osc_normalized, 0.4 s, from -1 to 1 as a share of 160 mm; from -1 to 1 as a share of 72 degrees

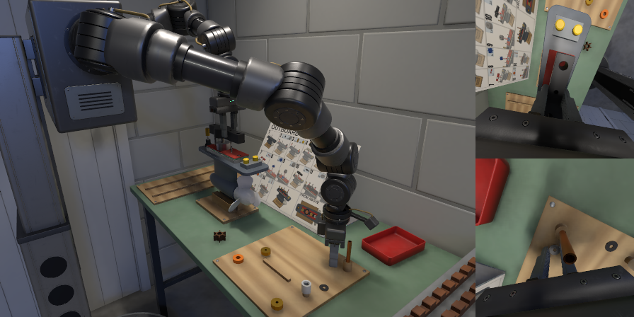R 511 -484 12, 0 0 -100, -77 -63 0, 21. L 450 -73 284, 0 0 -100, -100 -4 0, 26. Base. Camera -77 -959 560, 50 80 -34, 84 -54 -3

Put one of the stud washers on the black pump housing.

[0.000, 0.000, 0.000, 0.000, 0.000, 0.000, 0.78, -0.001, 0.001, -0.059, 0.000, 0.000, 0.000, 0.71, 0.000, 0.000, 0.000]
